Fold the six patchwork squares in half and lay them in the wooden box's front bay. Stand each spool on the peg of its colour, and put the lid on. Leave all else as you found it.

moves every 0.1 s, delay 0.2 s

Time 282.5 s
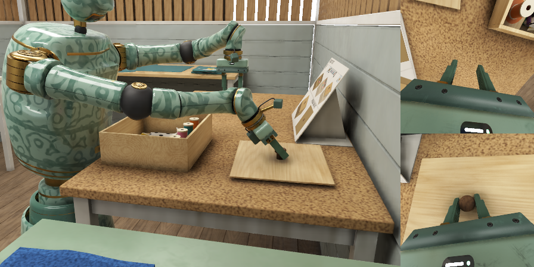C517 R563597505565576504506500400033e460549477 L530566582500600500403500525046e489530639

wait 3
R499495500
R499490500
R499481501500500500500
R498476501500500500500
R495473501500500500500
R493474502
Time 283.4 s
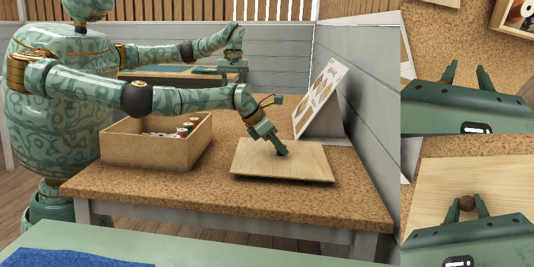C517 R563593505564577504506500400033e460548477 L530566582500600500403500525046e489530639

R491475502500500500500e500487489
R490476503e499487488
R490477503e499489489
R490477503e499490491
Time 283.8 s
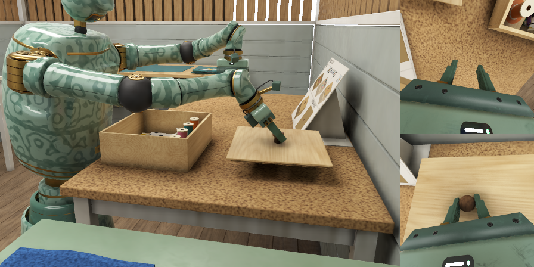C517 R560584506564577504506500400033e460544473 L530566582500600500403500525046e489530639

R490477503e498490491
R488477503e498490491
R486480504e497492490
R484482505e497492489
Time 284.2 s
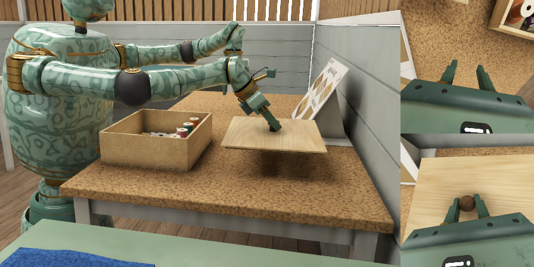C517 R557575507564577504506500400033e460539469 L530566582500600500403500525046e489531639

R481485506500501500500e496493489
R480488507e496494490
R479491507e496495490
R478494508500501500500e496497490
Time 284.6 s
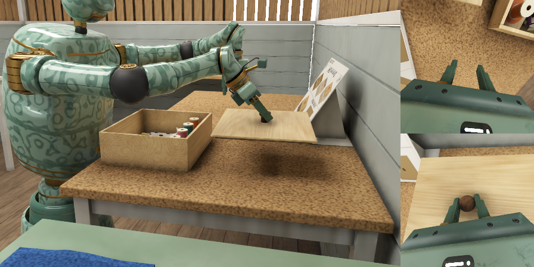C517 R550569510564577503505500400033e458536465 L530566582500600500403500525046e489531639

R478496508e496498491
R477498508e496498491
R477498508500501499500e496497491
R478498508e497497493
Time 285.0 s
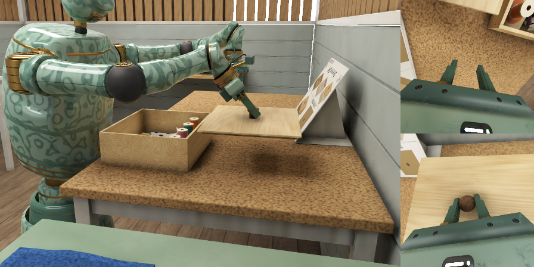C517 R542567513564577502504500400033e457535461 L530566582500600500403500525046e489531639

R478498508500501500500e497497494
R477497508e497496495
R477497508501501500500e497496495
R478498508e498496496
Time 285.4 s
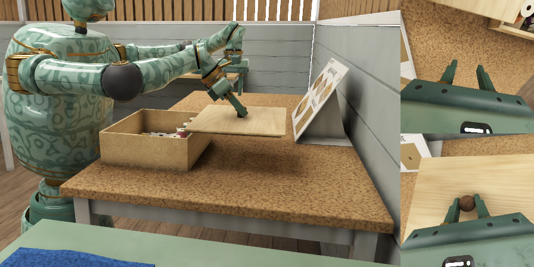C517 R533567516564577501502500400033e455534458 L530566582500600500403500525046e489531639

R480499507
R483498506500500500500
R488497504
R491498503500501500500
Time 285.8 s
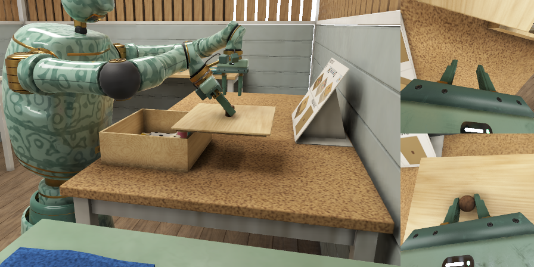C517 R524567519564577501501500400033e454532457 L530566582500600500403500525046e489531639

R495498502
hold
hold
hold
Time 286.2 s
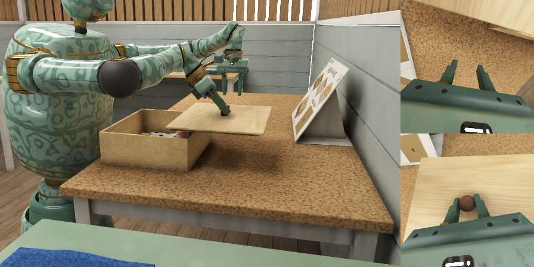C517 R522567521564577500500500400033e454532456 L530566582500600500403500525046e489531639

B497500500
B487500500
B473500500
B459500500
B448500500
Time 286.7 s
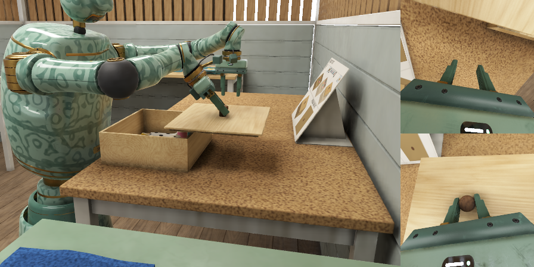C517 R519568521564577500500500400033e452532457 L528567583499600500403499525046e487531640

B442500500
B438500500
B438500501
B442500501
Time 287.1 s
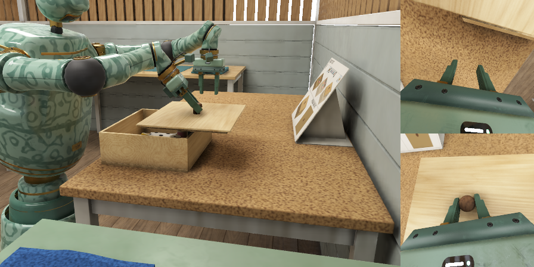C517 R497567527564577500500500400033e433531462 L506566589500600500403500525046e468531645

B450501500
B461501500
B475500500
hold
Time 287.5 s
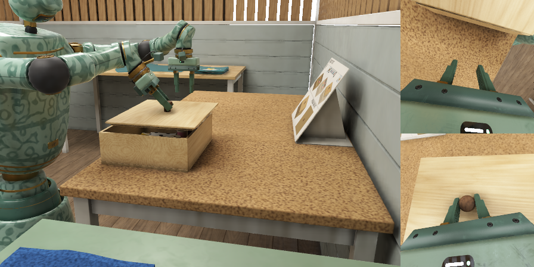C517 R475567533564577500500500400033e410532468 L484565595500600500403500525046e445531651

hold
hold
hold
hold
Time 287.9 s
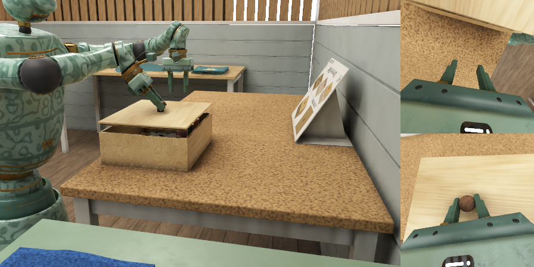C517 R472567534564577500500500400033e404532470 L480566596500600500403500525046e439531653

hold
hold
hold
hold
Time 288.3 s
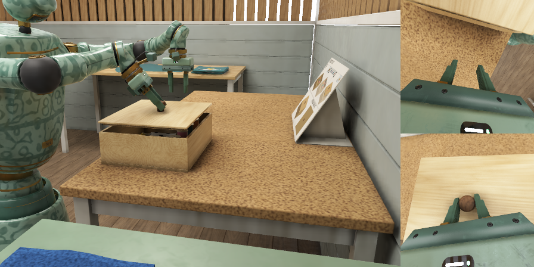C517 R472567534564577500500500400033e404531470 L480566596500600500403500525046e439531653

hold
R499499499
R499500499499500500500
R499501499
R499501500
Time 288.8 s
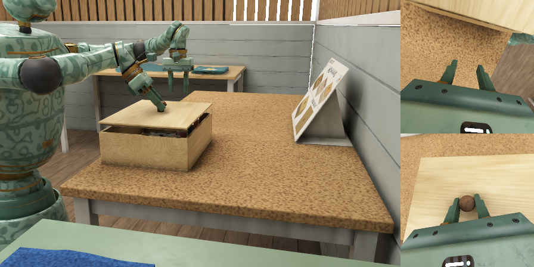C517 R472567534564577500500500400033e404532470 L480566596500600500403500525046e439531653

R499502500
R499503500
R498504500
R498503500
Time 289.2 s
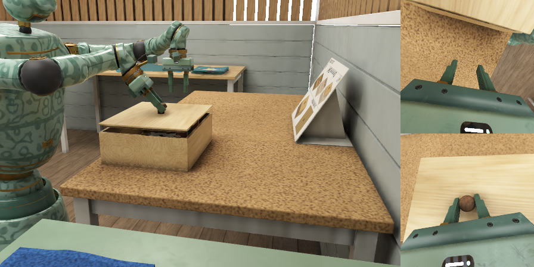C517 R472569534564577500500499400033e404532470 L480566596500600500403500525046e439531653

R498502500
R499502500
R499502500
R499502500
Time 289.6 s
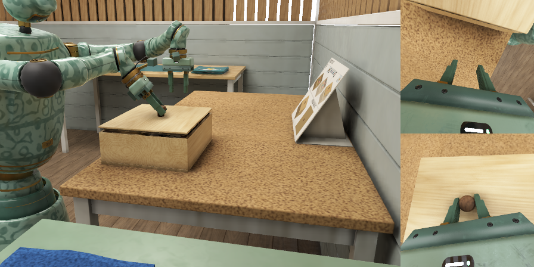C517 R472571534564577500500499400033e404534470 L480566596500600500403500525046e439531653

R499501500
R498501500
R499500500
R499500501
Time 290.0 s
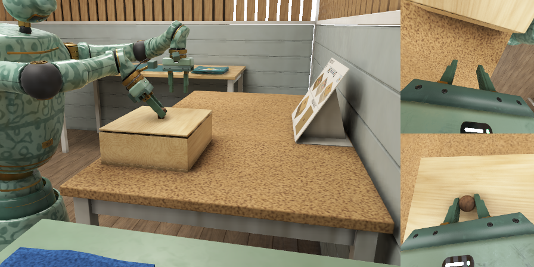C517 R472573534564577500500499400033e404535470 L480566596500600500403500525046e439531653

R499500501
R498501500
R498500500
R499500500
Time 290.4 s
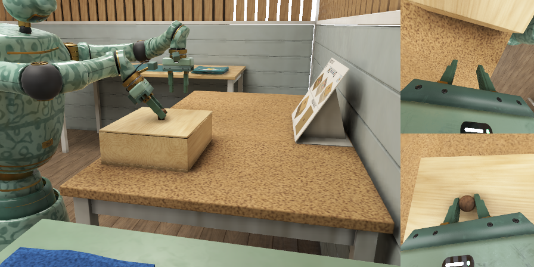C517 R472574534564577500500499400033e404535470 L480566596500600500403500525046e439531653

R499498500
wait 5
R499499500
R499501500
R499502500
R499504500
hold
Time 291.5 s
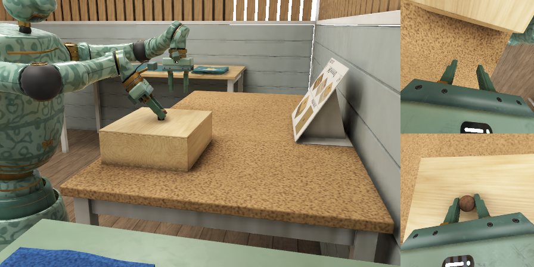C517 R472574534564577500500499400033e404536470 L480566596500600500403500525046e439531653

hold
R499505500
hold
hold
R499504500
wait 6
R499505500500500501510
R499505500500500501527 L500499500500500500508
R500502500
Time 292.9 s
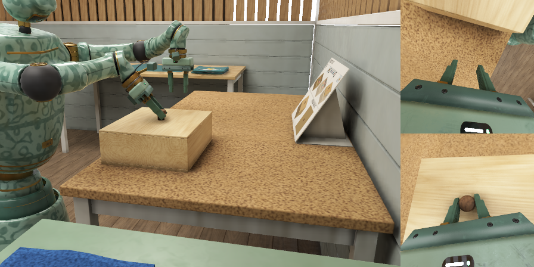C517 R472574534565576500500499400033e404536470 L480566596500600500403500525046e439531653

R499498501500499500507 L499499500500500500506
R498495501
R497490500500500500515 L499500500500500500507
R496482500
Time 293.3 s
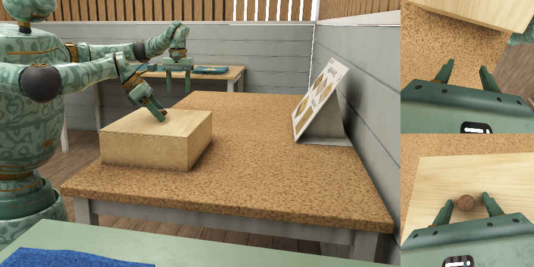C517 R472575534564577500501500400067e404537470 L480566596500600500403500525060e439530653

R494475500500500500510 L499499500500500500508
R493472500 L500499500
R493472500500500500504 L500499500500500500507
R493471499
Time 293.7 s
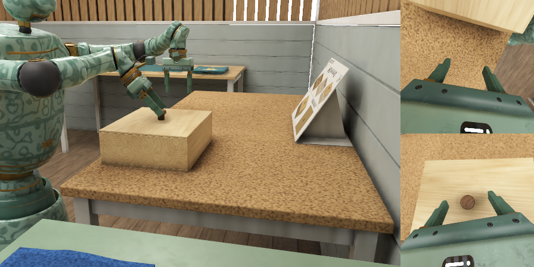C517 R470568534564577500501500400092e404532469 L480566596500600500403500525075e439530653

R492471500500500501505 L499500500500500500507
R492472500
R492472500500500500504 L499499500500500500507
R492472499
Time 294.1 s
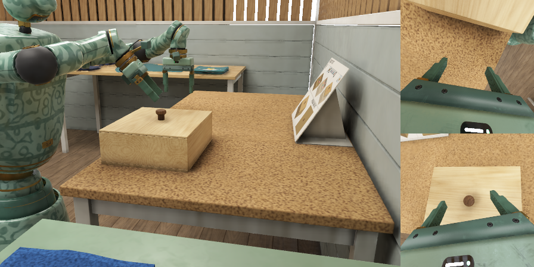C517 R467557534564577501501500400101e403525469 L480566596499600500403499525089e439530652

R492472499500501500503 L499499500500500500507
R493475500
R494479501 L500500501500500499507
R495484500
